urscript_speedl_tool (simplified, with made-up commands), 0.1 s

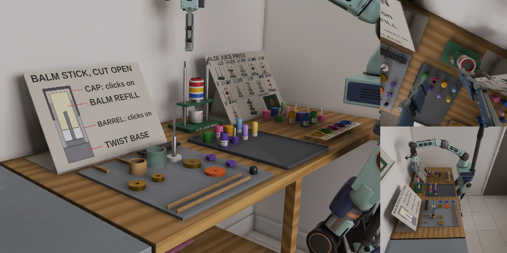R -1 116 1562, 0 100 -2, 4 2 100, 68. Base. Camera 441, 0 26 97, 100 -1 0

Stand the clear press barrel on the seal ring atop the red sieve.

speedl(in_tool([0.059, -0.186, 0.109, 0.00, 0.00, 0.00]), a=5)
rq_move(129)
set_base([0.000, 0.000, 0.00])
